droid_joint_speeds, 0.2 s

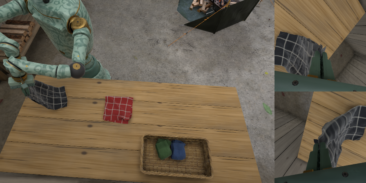R joints 109 1 -93 86 115 -105 56, 497 64 1067, 34 -2 -94, -84 45 -31, 3. L joints 88 39 -67 99 109 -118 -29, 566 200 1068, 34 -1 -94, 78 -55 29, 3. Torso joints 328. Base. Camera 597 979 1900, -41 -24 -88, -52 85 1

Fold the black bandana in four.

[0.05, 0.15, 0.14, 0.04, -0.21, -0.02, -0.48, 0.99, 0.15, 0.03, 0.00, 0.12, -0.13, 0.03, 0.44, 0.96, 0.000, 0.000, 0.000, 0.00]
